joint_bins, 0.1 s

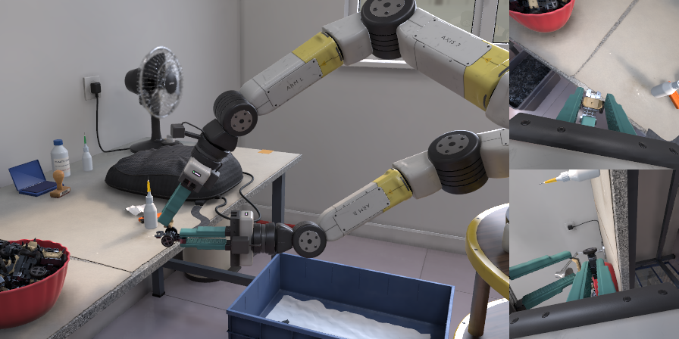R joints -34 111 55 41 120 32 74, 559 629 52, 37 93 0, 0 1 -100, 12. L joints 2 64 -65 92 78 26 153, 572 663 105, 20 52 -83, 93 -37 0, 39. Camera -427 851 507, 89 -34 -29, -36 -93 0

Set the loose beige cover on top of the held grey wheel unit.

128 128 128 128 128 128 128 21 128 129 129 128 129 127 128 82
